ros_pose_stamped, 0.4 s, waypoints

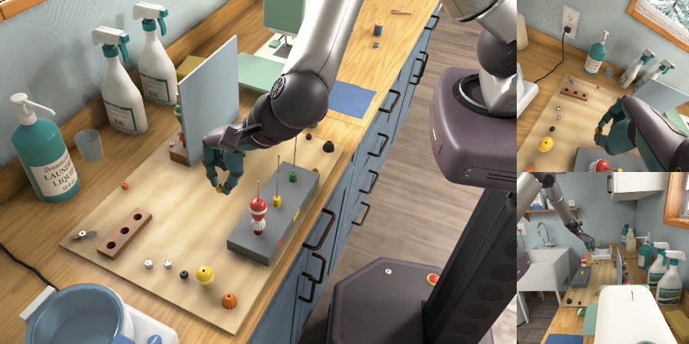R 514 269 1056, 9 15 -98, 87 -50 0, 3, tips 15 34 124, 16 59 125, 7 44 67, -10 41 59, -22 41 54. Base. Camera 338 780 1608, 15 -70 -70, -98 -22 0
pose: {position: {x: 0.5142, y: 0.2694, z: 1.0559}, orientation: {x: -0.863, y: -0.498, z: -0.077, w: 0.044}}
gripper: {position: 0.0030}
thumb: {thumb_x: 0.0148, thumb_y: 0.0336, thumb_z: 0.1241}
index: {index_x: 0.0157, index_y: 0.0594, index_z: 0.1254}
middle: {middle_x: 0.0068, middle_y: 0.0439, middle_z: 0.0670}
ring: {ring_x: -0.0103, ring_y: 0.0406, ring_z: 0.0594}
little: {little_x: -0.0217, little_y: 0.0405, little_z: 0.0540}
base: {forward: 0.0000, left: 0.0000, turn_left: 0.000}

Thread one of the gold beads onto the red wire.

pose: {position: {x: 0.4486, y: 0.2286, z: 1.0901}, orientation: {x: -0.863, y: -0.498, z: -0.075, w: 0.044}}
gripper: {position: 0.0000}
thumb: {thumb_x: 0.0156, thumb_y: 0.0389, thumb_z: 0.1229}
index: {index_x: 0.0165, index_y: 0.0541, index_z: 0.1243}
middle: {middle_x: 0.0067, middle_y: 0.0438, middle_z: 0.0668}
ring: {ring_x: -0.0105, ring_y: 0.0409, ring_z: 0.0591}
little: {little_x: -0.0210, little_y: 0.0402, little_z: 0.0543}
base: {forward: -0.0001, left: 0.0001, turn_left: 0.000}
